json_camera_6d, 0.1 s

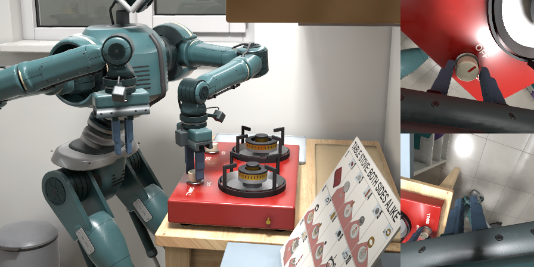R -163 31 1295, 2 97 26, -95 10 -31, 12. L -14 98 1550, 2 96 27, 45 23 -86, 43. Base. Camera 602, -1 -97 -26
{"right": {"position": [-0.163, 0.031, 1.295], "rotation": [0.322, 0.238, -0.916, -0.947, 0.097, -0.308], "gripper": 0.012}, "left": {"position": [-0.014, 0.098, 1.550], "rotation": [0.892, -0.134, 0.432, 0.452, 0.231, -0.861], "gripper": 0.043}, "base": [0.000, 0.000, 0.000]}

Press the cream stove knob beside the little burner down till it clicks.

{"right": {"position": [-0.163, 0.030, 1.295], "rotation": [0.322, 0.238, -0.916, -0.947, 0.097, -0.308], "gripper": 0.012}, "left": {"position": [-0.013, 0.087, 1.547], "rotation": [0.892, -0.133, 0.433, 0.452, 0.230, -0.862], "gripper": 0.043}, "base": [0.000, 0.000, 0.000]}
